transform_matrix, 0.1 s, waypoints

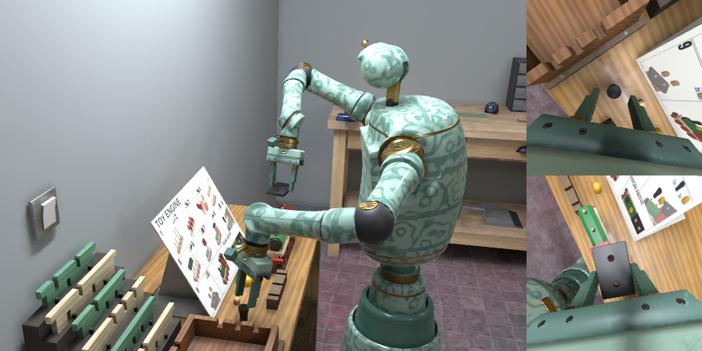R 398 -9 200, 12 31 -94, 94 -34 0, 57. L 471 426 67, 17 12 -98, 59 -80 1, 52. Base. Camera 353 1619 843, 6 -93 -35, -100 -7 1
right matrix: 0.322 0.939 0.116 0.398 0.887 -0.343 0.308 -0.009 0.329 0.003 -0.944 0.200; gripper: 0.057
left matrix: 0.787 0.594 0.169 0.471 0.582 -0.805 0.117 0.426 0.205 0.006 -0.979 0.067; gripper: 0.052
base: 0.000 0.000 0.000

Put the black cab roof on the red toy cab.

right matrix: 0.140 0.989 0.049 0.381 0.933 -0.149 0.327 0.002 0.331 0.000 -0.944 0.181; gripper: 0.047
left matrix: 0.790 0.589 0.168 0.471 0.577 -0.808 0.119 0.426 0.206 0.002 -0.979 0.067
